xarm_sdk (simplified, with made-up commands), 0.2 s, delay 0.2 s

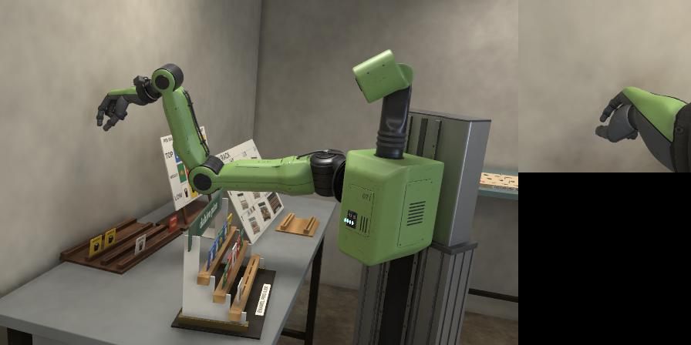R 535 -565 363, 40 -18 -90, 31 -90 31, 0, tips 20 41 124, 21 68 125, 5 35 76, -9 33 67. Base. Camera 886 680 552, -56 -80 -23, -83 56 7
arm.set_servo_cartesian([535.3, -565.1, 362.7, 160.8, -17.7, 24.9])
arm.set_gripper_position(0)
arm.move_thumb(19.6, 41.2, 124.2)
arm.move_index(20.7, 67.6, 125.5)
arm.move_middle(5.3, 34.6, 76.1)
arm.move_ring(-9.4, 33.0, 67.3)
base.move(0.0, 0.0, 0.0)

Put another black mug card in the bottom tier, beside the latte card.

arm.set_servo_cartesian([553.5, -549.9, 287.9, 161.6, -10.5, 26.4])
arm.move_thumb(19.4, 41.1, 124.3)
arm.move_index(20.6, 67.8, 125.9)
arm.move_middle(5.3, 33.9, 77.0)
arm.move_ring(-9.2, 32.3, 66.6)
base.move(0.3, 0.0, 0.0)
